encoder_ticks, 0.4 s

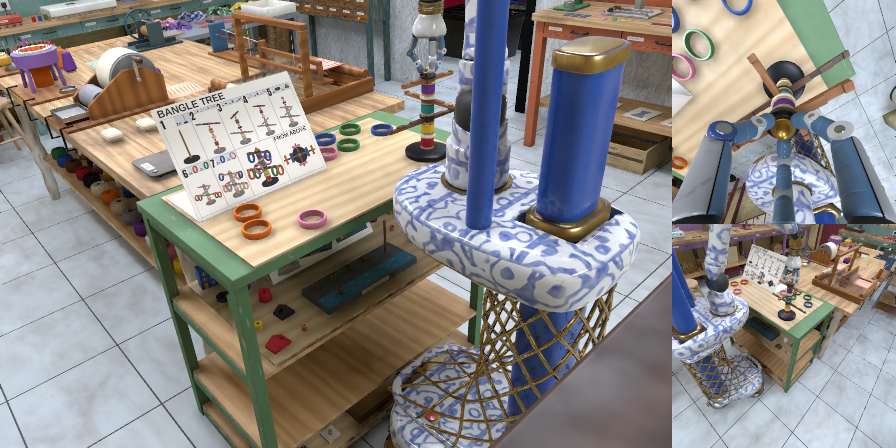R joints 59 11 29 103 -6 66 129, 401 -224 1116, 1 0 -100, -92 -38 -1, 25, tips 0 -21 147, 17 8 146, -19 11 146. Torso joints 578. Base. Camera -629 960 1560, 67 -53 -51, -65 -76 -7
2722,2177,2382,3225,1984,2802,3520,25,0,-21,147,17,8,146,-19,11,146,578,0,0,2048

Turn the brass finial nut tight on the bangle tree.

2754,2178,2417,3226,1981,2802,3082,36,0,-26,146,23,13,146,-24,12,146,578,0,0,2048
